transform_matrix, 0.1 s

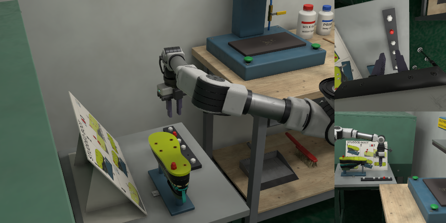R 809 -74 926, 0 0 -100, -56 -83 0, 26. Base. Camera 125 1052 1717, 46 -72 -51, -85 -52 -3
matrix: 0.829 -0.560 -0.002 0.809 -0.560 -0.829 -0.002 -0.074 -0.001 0.003 -1.000 0.926; gripper: 0.026
base: 0.000 0.000 0.000

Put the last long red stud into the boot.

matrix: 0.958 -0.287 0.007 0.824 -0.287 -0.958 -0.004 -0.100 0.008 0.002 -1.000 0.884
